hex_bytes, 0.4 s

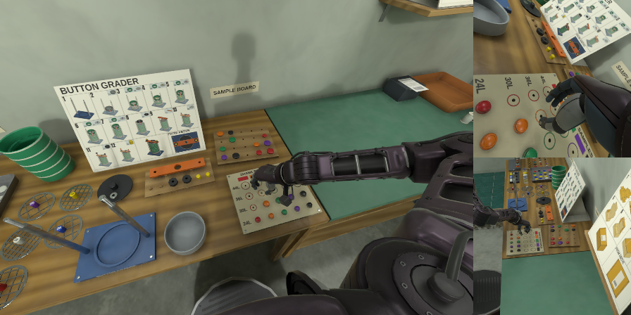R 80 535 303, 0 100 0, -79 0 61, 27, tips 13 20 104, 20 59 105, 5 60 105, -8 34 56, -18 33 50. Base. Head -20 51. Camera 581, 0 78 63, 100 0 0

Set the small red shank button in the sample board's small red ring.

453A527D88067FCB86AB4800800800800800800800800800800800800800800800800800800800800
